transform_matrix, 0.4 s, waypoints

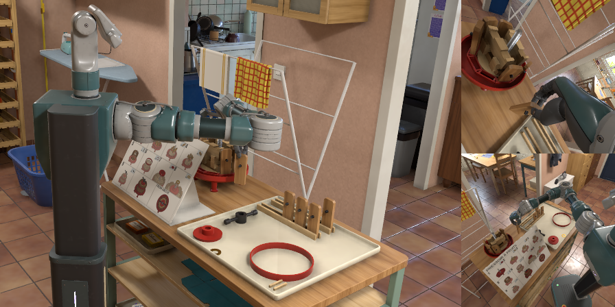R 440 -463 190, -7 -13 -99, 90 -44 -1, 6, tips 15 35 124, 24 57 125, 6 56 125, -10 43 56, -22 42 50. Base. Camera -1501 -371 903, 94 -3 -35, -1 -100 5
matrix: 0.432 0.899 -0.071 0.440 0.889 -0.438 -0.133 -0.463 -0.150 -0.006 -0.989 0.190; gripper: 0.006; thumb: 0.015 0.035 0.124; index: 0.024 0.057 0.125; middle: 0.006 0.056 0.125; ring: -0.010 0.043 0.056; little: -0.022 0.042 0.050
base: 0.000 0.000 0.000

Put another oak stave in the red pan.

matrix: 0.306 0.951 -0.047 0.506 0.941 -0.310 -0.138 -0.373 -0.146 -0.002 -0.989 0.205; gripper: 0.000; thumb: 0.017 0.053 0.117; index: 0.022 0.047 0.122; middle: 0.006 0.049 0.122; ring: -0.010 0.044 0.056
